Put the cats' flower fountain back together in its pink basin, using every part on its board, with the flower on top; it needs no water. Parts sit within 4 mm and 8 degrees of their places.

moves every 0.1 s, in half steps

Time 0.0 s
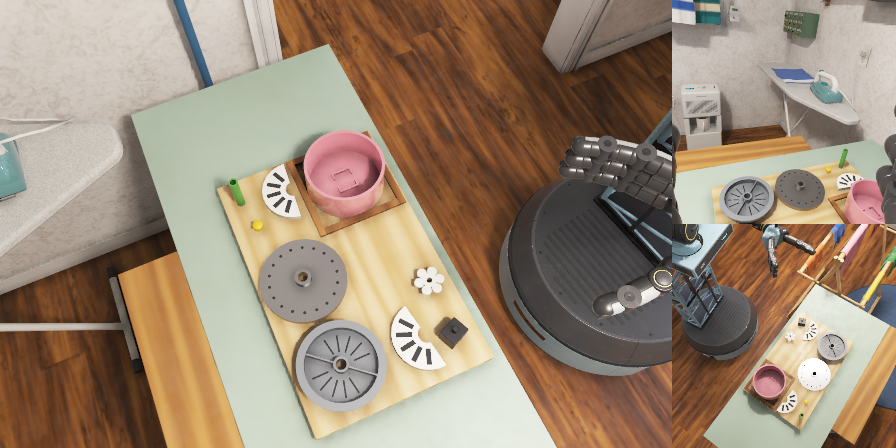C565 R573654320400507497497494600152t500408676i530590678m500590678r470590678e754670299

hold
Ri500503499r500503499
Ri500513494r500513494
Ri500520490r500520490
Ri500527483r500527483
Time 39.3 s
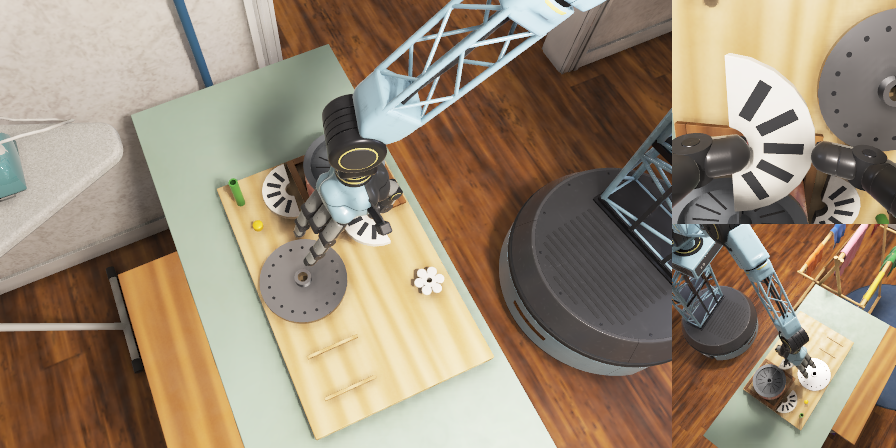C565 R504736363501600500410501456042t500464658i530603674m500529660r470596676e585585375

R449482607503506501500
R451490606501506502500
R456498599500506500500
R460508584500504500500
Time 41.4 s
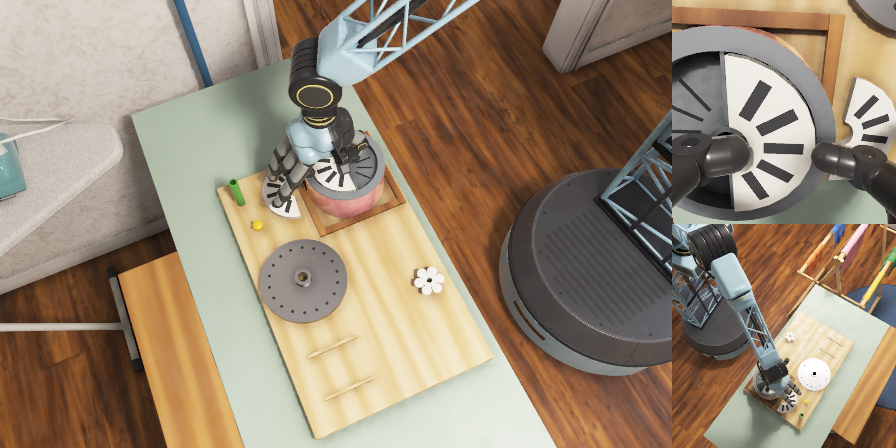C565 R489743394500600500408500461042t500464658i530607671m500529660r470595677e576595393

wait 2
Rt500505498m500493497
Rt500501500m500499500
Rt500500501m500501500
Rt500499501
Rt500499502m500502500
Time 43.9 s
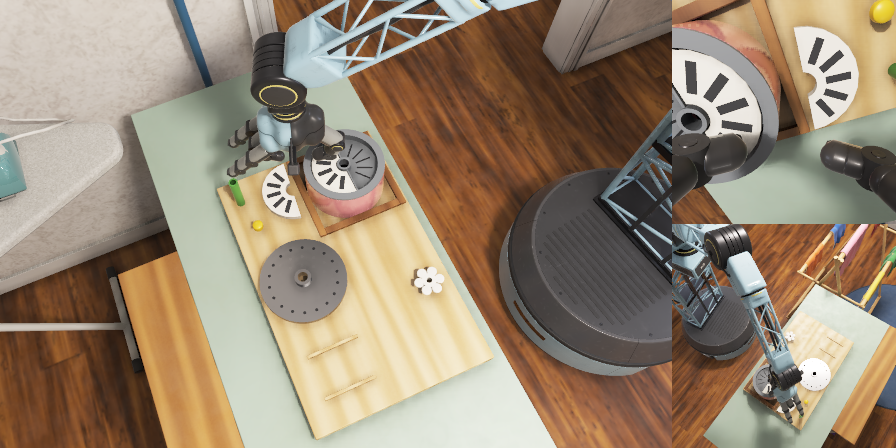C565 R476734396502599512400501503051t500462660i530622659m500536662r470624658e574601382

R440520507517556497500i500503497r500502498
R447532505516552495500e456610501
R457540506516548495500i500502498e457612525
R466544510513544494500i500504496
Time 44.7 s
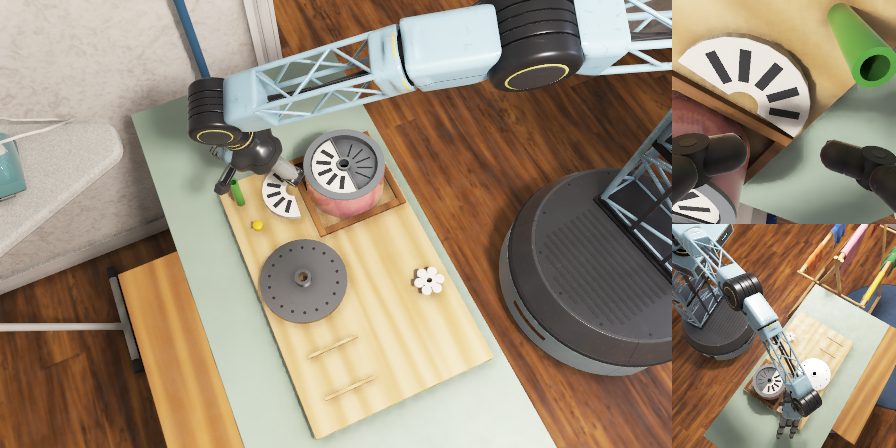C565 R463748398519596521417504556051t500462660i530622660m500536662r470624657e560644384

R500508500
hold
hold
R500500500
hold
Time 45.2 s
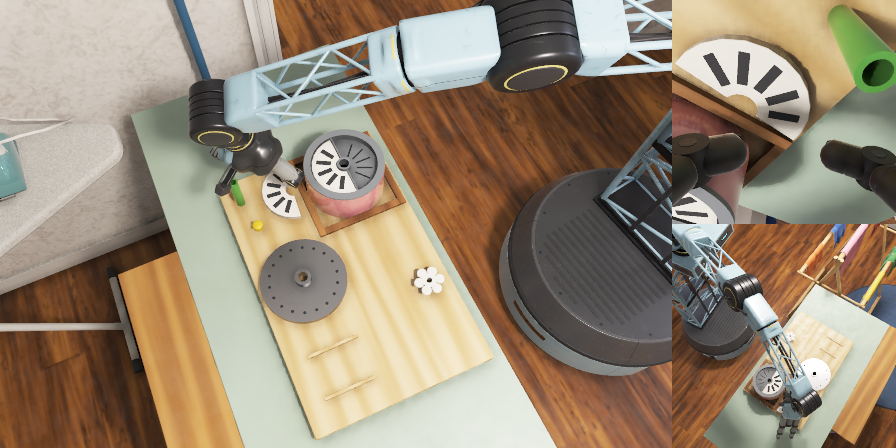C565 R463749398518596521417504556051t500462660i530622660m500536662r470624657e560645384

R501504502
R504520502
R505534504
R505542504
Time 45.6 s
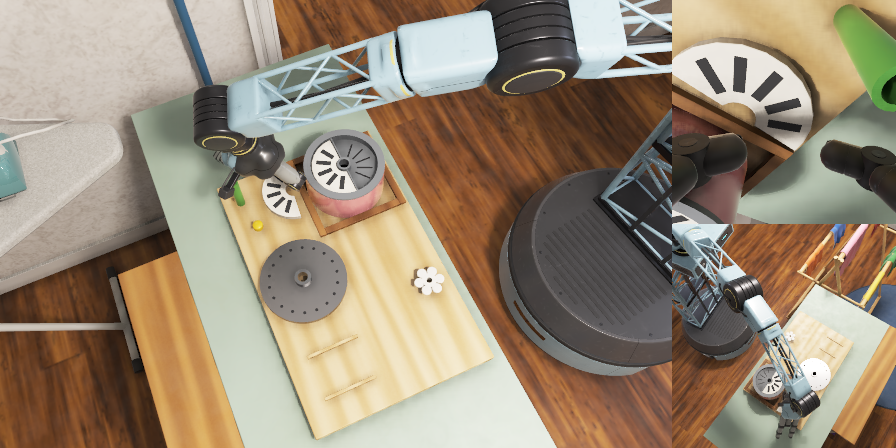C565 R464754399518596521417504556051t500462660i530622660m500536662r470624657e560647384

R502542503
R501534502
R501522502
R501510502501500502500
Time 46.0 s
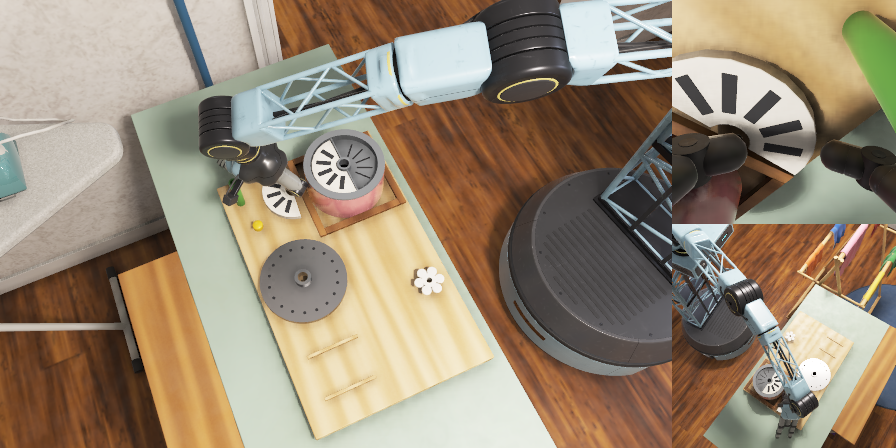C565 R464760399519596521417504556051t500462660i530622660m500536662r470624657e559652385

R500506500
hold
hold
hold
Rt500502498i500503497m500497498
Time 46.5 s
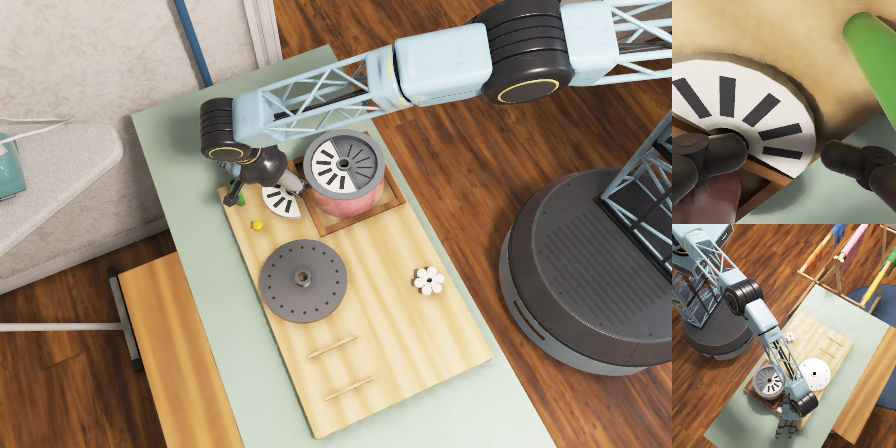C565 R464761399518596522417503556051t500462660i530622660m500536662r470624657e559652384

Rt500505498m500495498
hold
Rm500496499
Rm500495500
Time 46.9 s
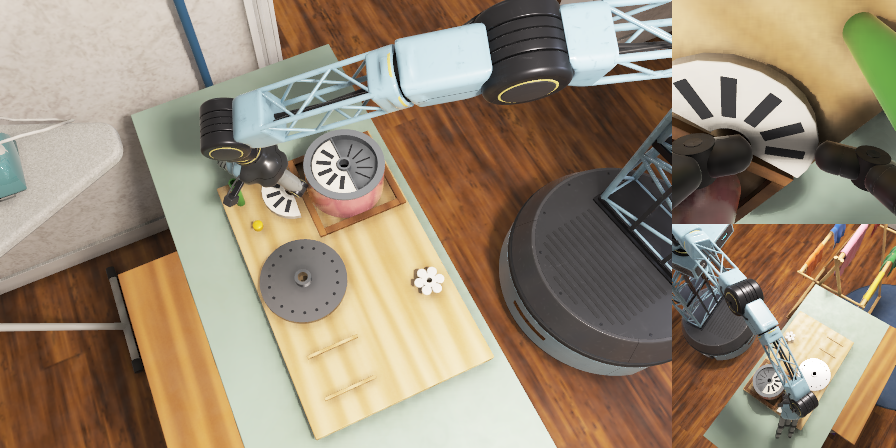C565 R464761399518596522417503556042t500466658i530621660m500531660r470624657e559652384

Rt500497501m500499499
Rt500501500i500502499m500494497r500497503
Rt500506498i500498502m500489495r500493506
Rt500508498i500493505m500487495r500493506
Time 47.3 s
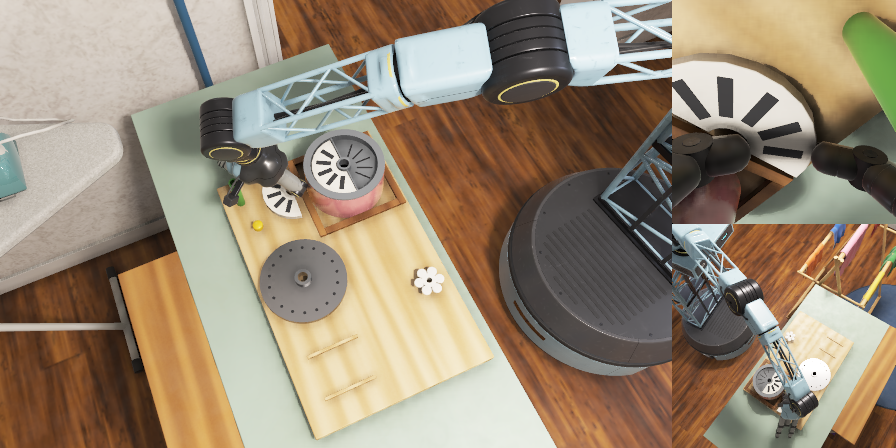C565 R464761399518596522417503556041t500465659i530620661m500529659r470620661e559652384

Ri500492506r500492506
Rt500509496i500492506m500487495r500492506
Ri500492505r500492506
Ri500492505r500492505
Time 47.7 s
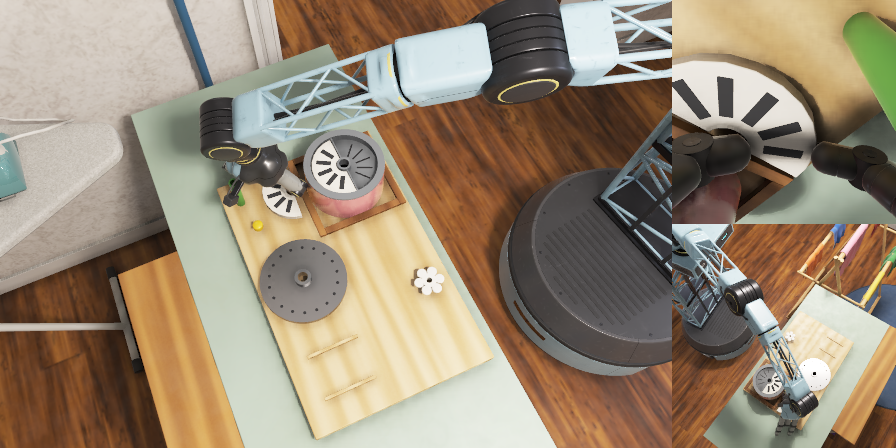C565 R464761399518596522417503556041t500465659i530611668m500529659r470612667e559652384

R500496500i500492505r500492505
R500484500i500492505r500492505
R498472501i500492504r500492504
R497464499
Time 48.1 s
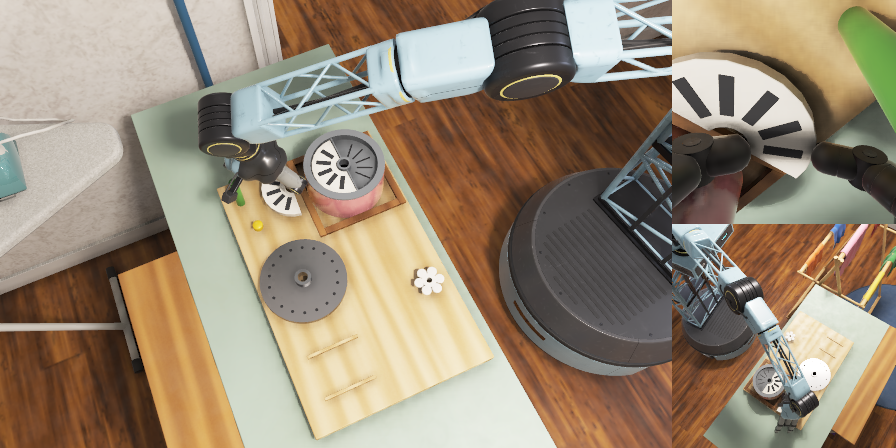C565 R464757399518596522417503556041t500465659i530600674m500529659r470600674e560649384

R497462499i500496502r500496502
R497456499i500496502r500495502
R498448501500506500500
R500438500499522498500
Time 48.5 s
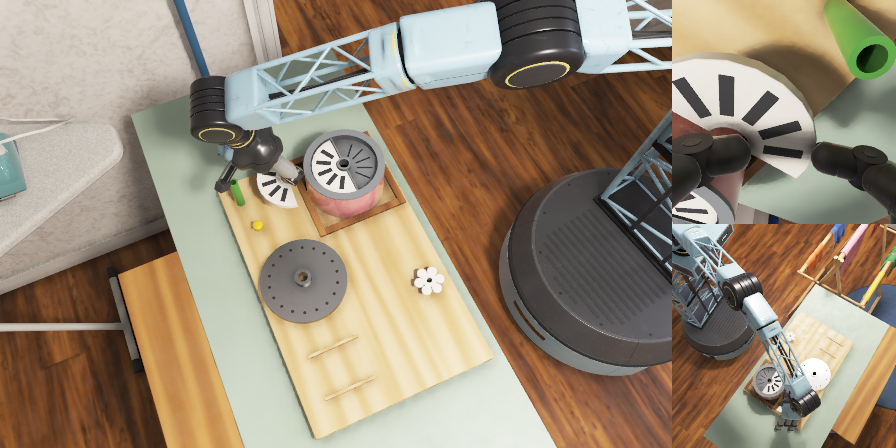C565 R463747399519596521419503559041t500465659i530595676m500529659r470595676e560643384

R503438501501540497500
R506446501502554499500
R513456501500562500500
R519460500500566500500
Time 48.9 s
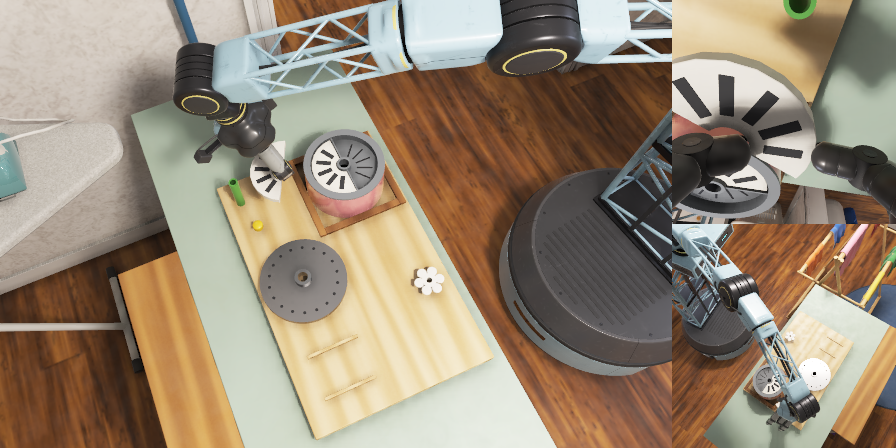C565 R465735399526596512450502587041t500465659i530595676m500529659r470595676e560641388

R521464499499566498500
R525468499499564498500
R529472501500564500500
R532472499498564501500
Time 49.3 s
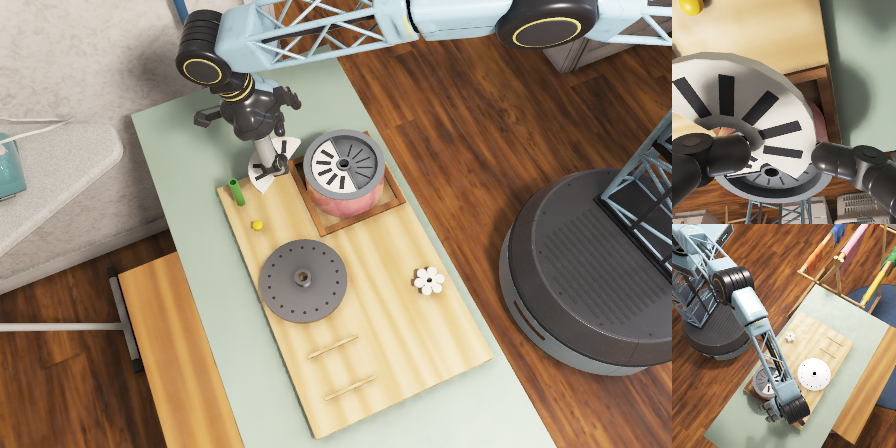C565 R471729398528596499498502600041t500465659i530595676m500529659r470595676e562631390

R536476497498564501500
R538480497499564498500
R540484496499562498500
R540488496500562500500
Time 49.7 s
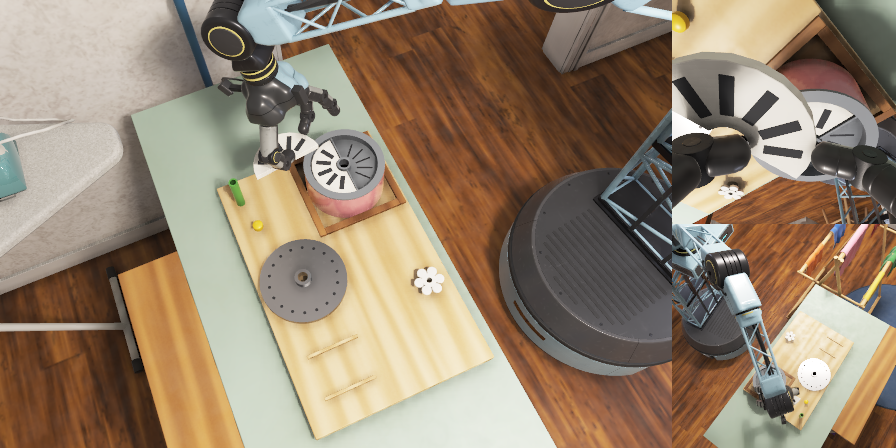C565 R479725397524596485545502589041t500465659i530595676m500529659r470595676e567615390

R542492495500564500500
R542494495500564500500
R542498495500564500500
R543500497500562500500
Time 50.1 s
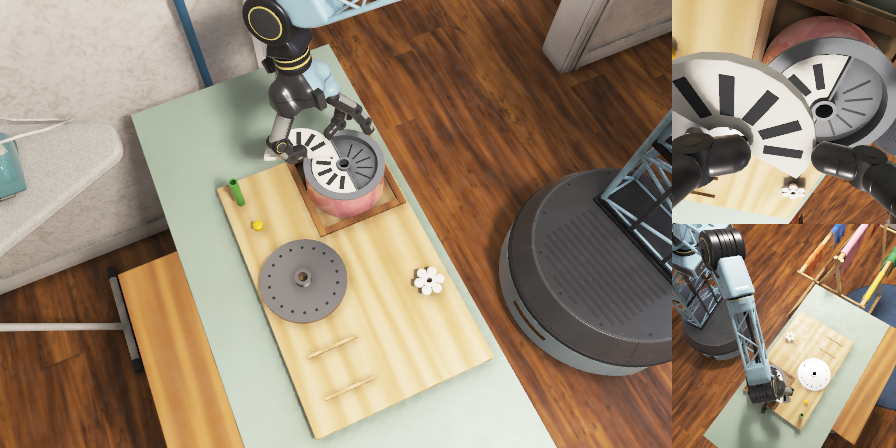C565 R488724396514596475582502557041t500465659i530595676m500529659r470595676e574600387

R543502494500562500500
R543506494500564500500
R542508495500564500500
R541512493500562500500
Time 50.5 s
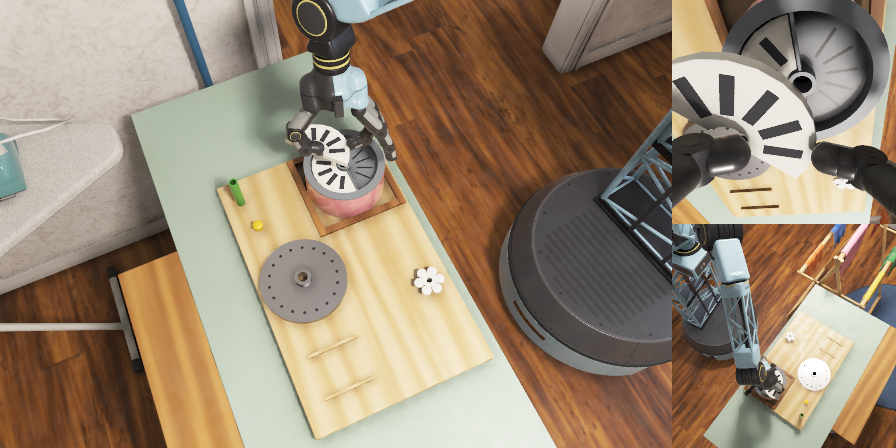C565 R497726394501596471599503511041t500465659i530595676m500529659r470595676e581589383

R539514494500562500500
R538518493500562500500
R537522496502562499500
R535530495502554499500
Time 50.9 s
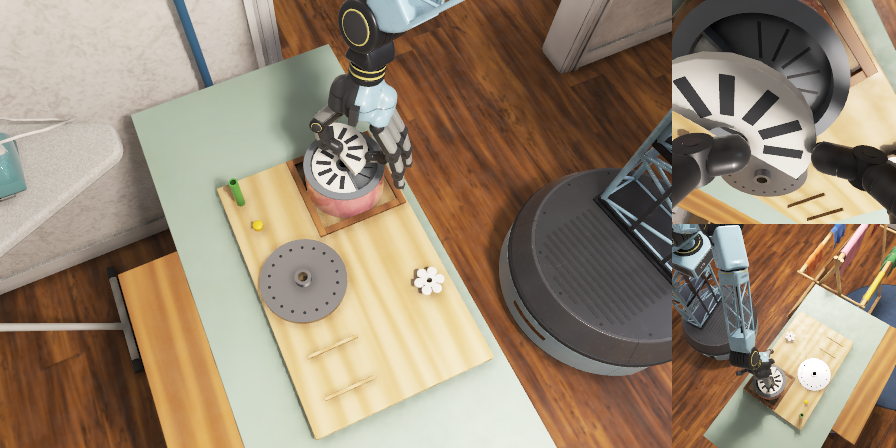C565 R504731393488596474593502464041t500465659i530595676m500529659r470595676e587582378

R527538495502542499500
R517540497500524500500
R506534499500510500500
R500520500
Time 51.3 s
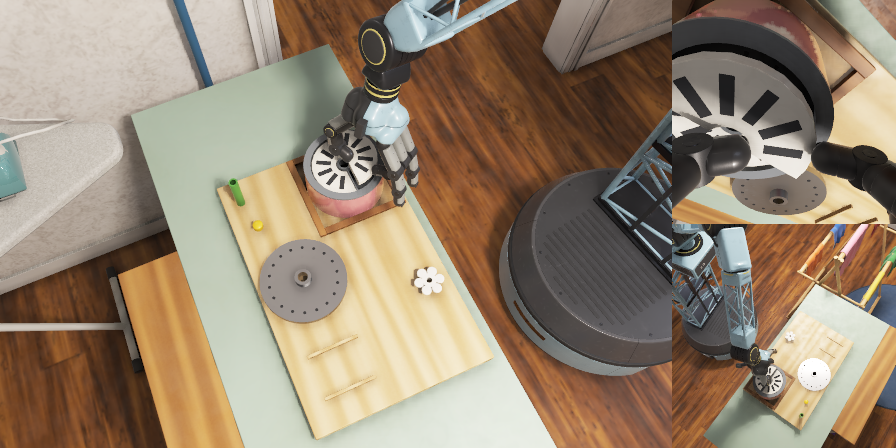C565 R507739393484596477586502449041t500465659i530595676m500529659r470595676e587583375

R500506500
hold
hold
hold
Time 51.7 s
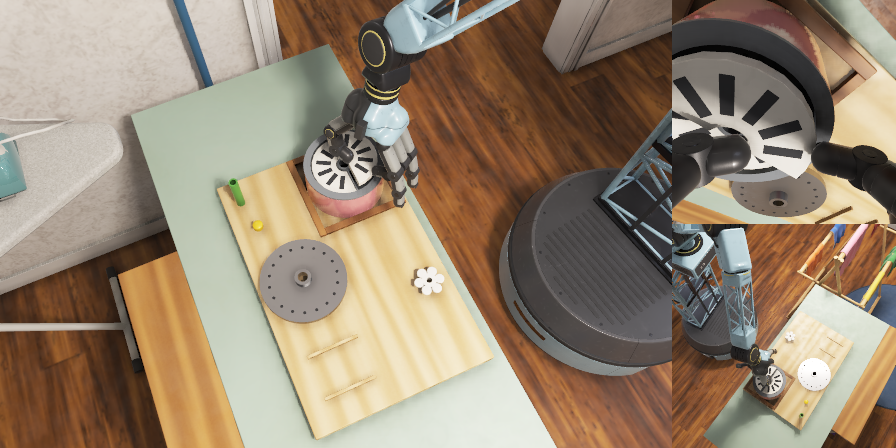C565 R507739393484596477586502450041t500465659i530595676m500529659r470595676e586584375

R500504500506498499500
R499510498510498496500
R500512496
R500510500
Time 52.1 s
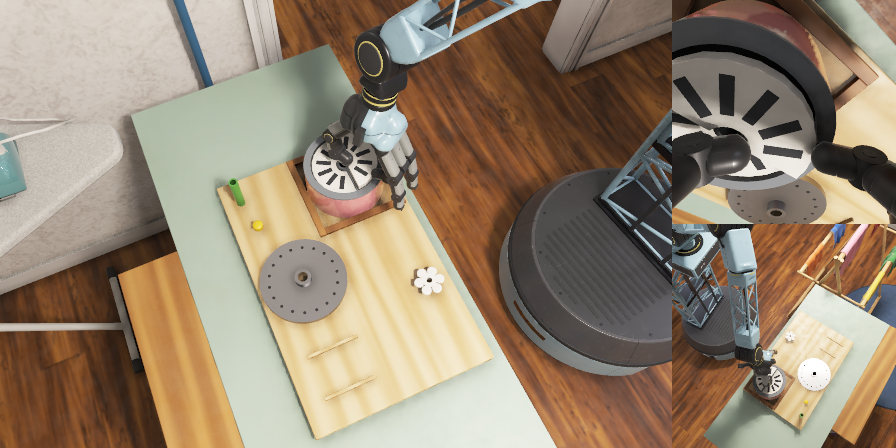C565 R507741392486597481587503451041t500465659i530595676m500529659r470595676e586586372

R502508503
R500508500
R499508498
R500506500
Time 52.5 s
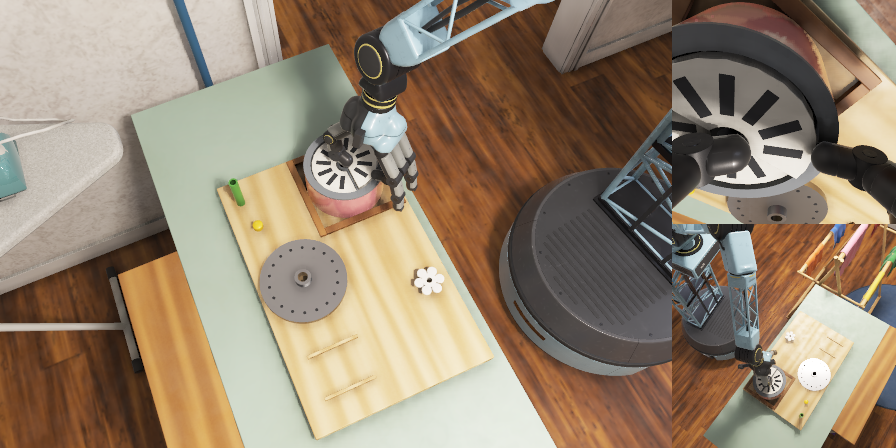C565 R507743393486597481587503450041t500465659i530595676m500529659r470595676e585587372

hold
hold
hold
Rt500504498m500493498
Rt500499500m500499500
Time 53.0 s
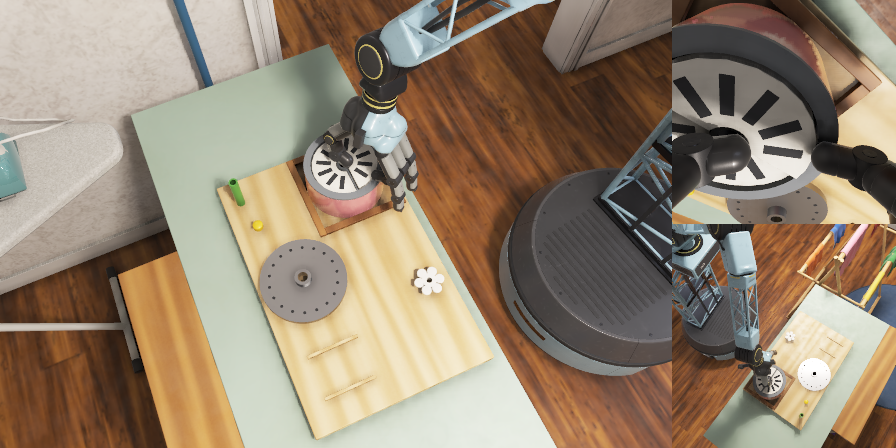C565 R507743392486597481587503450041t500465659i530595676m500529659r470595676e585587372

Rm500501500
Rt500499502
Rt500499503i500502499m500502500r500502499
Rt500497504i500507497m500504500r500507497
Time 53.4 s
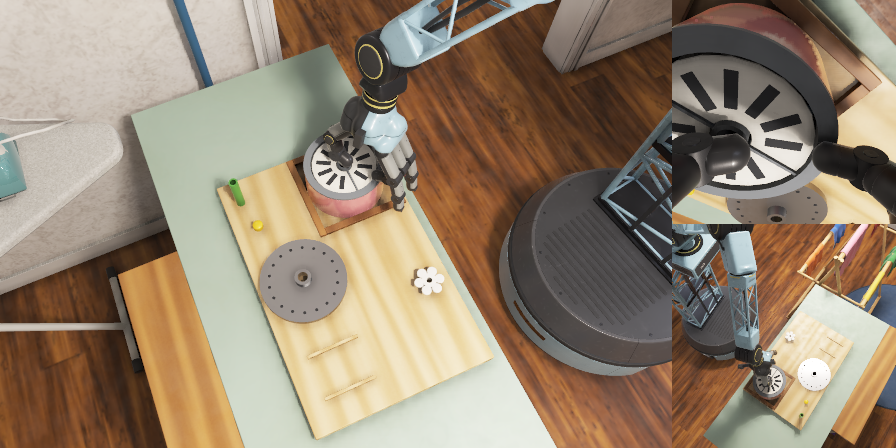C565 R507743392486597481587503450042t500464659i530595676m500530659r470595676e585587372

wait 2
Rt500496502
Rt500495502
Rt500495501
Rt500496500
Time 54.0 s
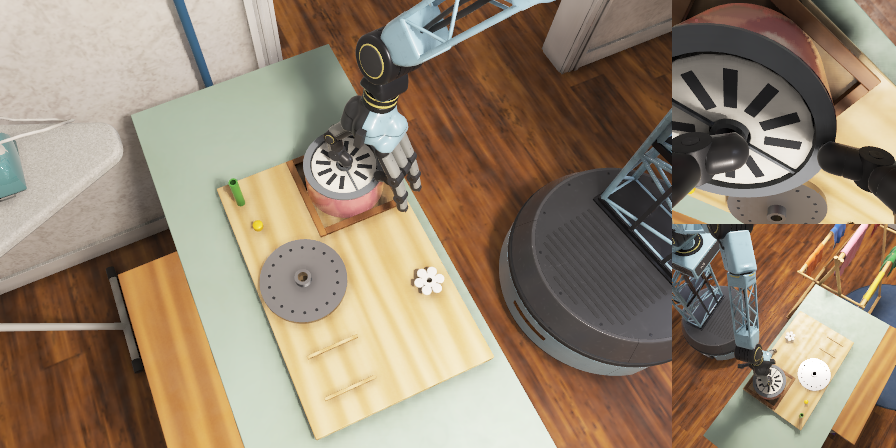C565 R507742392485597481587503450047t500463661i530602674m500533659r470601673e585587372

Rt500497499
Rt500499498
R500492500
R498472501501500497500t500499499
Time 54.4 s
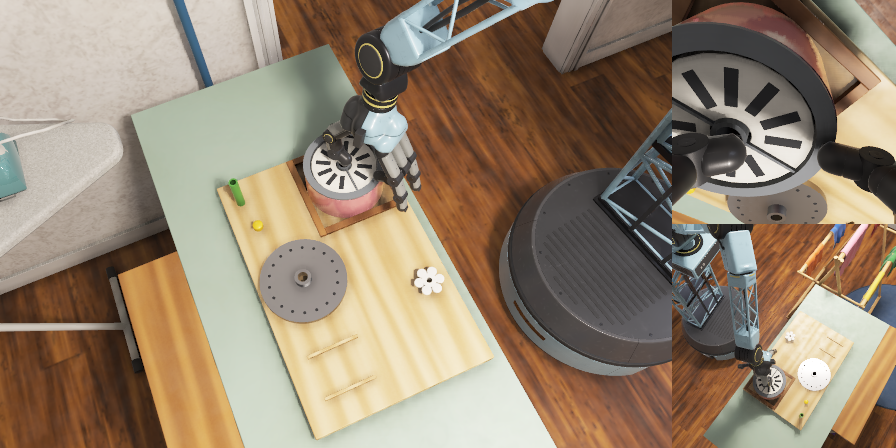C565 R507741392486597481587503450048t500462659i530602674m500533659r470601673e585586372

R487460499503494498500t500500501i500509494m500501502r500509495
R469460496508482495500i500513491m500502502r500516490
R455470493515468493500t500501501i500517488r500516489
R446480493522456491500t500501500i500514490r500513490
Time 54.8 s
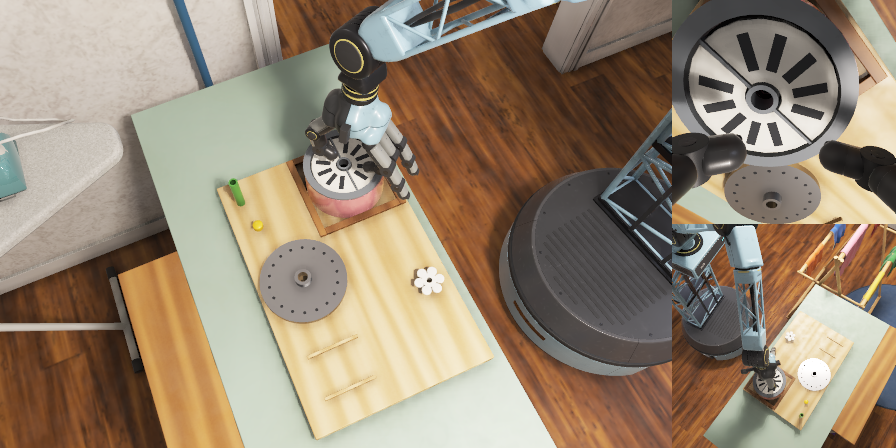C565 R500733392493599487594503467050t500462660i530617663m500535661r470617664e586587367

R444488493528450492500i500510492r500509493
R443492491530446495500r500506495
R444494490529446498500
R445496492530446503500i500505496
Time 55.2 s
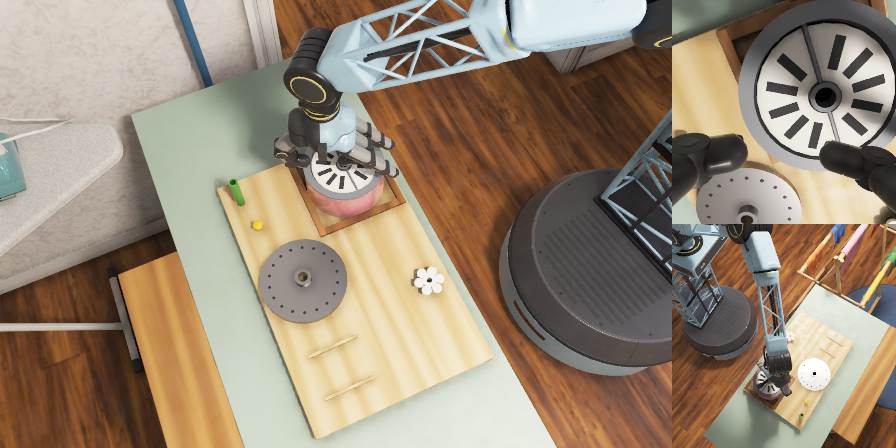C565 R488731391498600507600502508049t500462660i530620661m500535661r470624658e583598358

R444498490529446505500i500505496
R446498489530446507500
R448500492531446511500
R448502492528444515500
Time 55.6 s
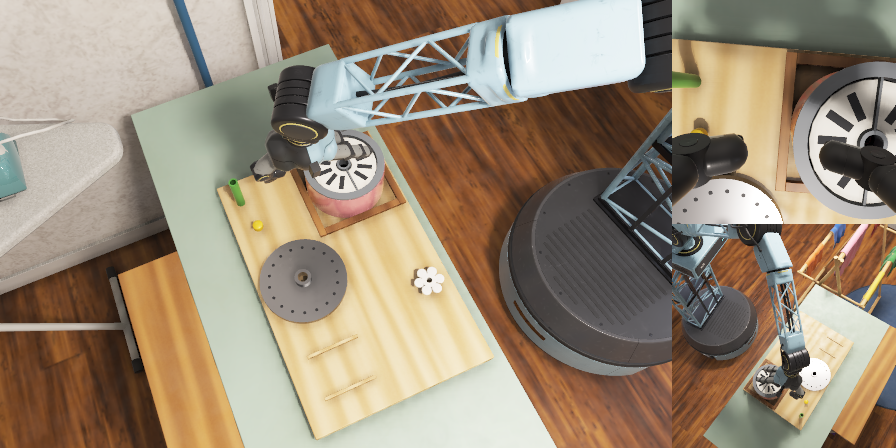C565 R476731389486596525588501548049t500463660i530623658m500535661r470624657e583605350

R448502492525444517500
R449502494523446521500
R449504494522446524500
R450504496519446526500
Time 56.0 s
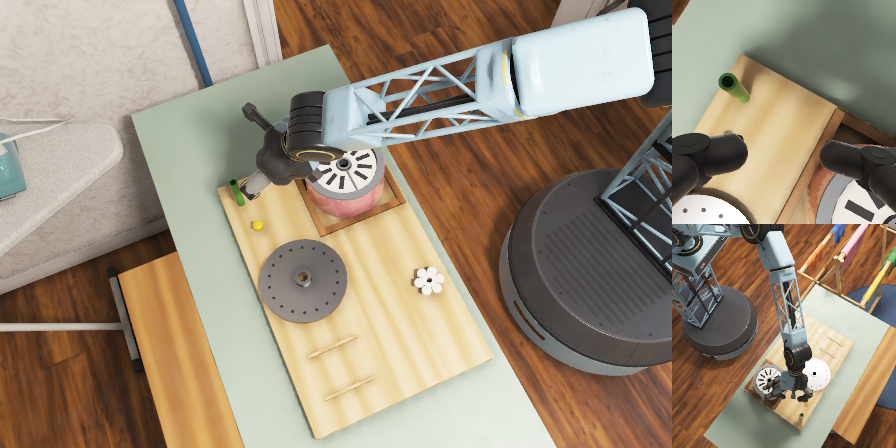C565 R464732388461587529560500580049t500463660i530623658m500535661r470624657e584605347

R451508497517446527500
R451508500514444529500
R451512497510448527500
R453514501506458525500
